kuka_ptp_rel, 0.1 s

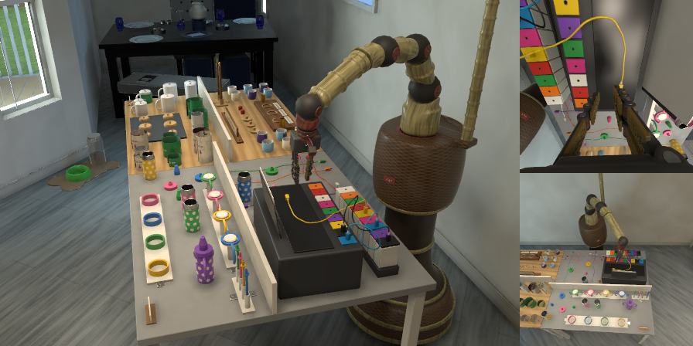R joints -6 33 37 38 -10 78 124, 759 36 271, -9 -19 -98, 90 -43 -1, 28. Torso joints 288. Base. Camera 1839 1162 1102, -55 -69 -47, -78 63 -1

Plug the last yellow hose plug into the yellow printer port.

PTP_REL {A1 1.04, A2 4.13, A3 -2.25, A4 -2.73, A5 0.35, A6 1.22, A7 1.56}
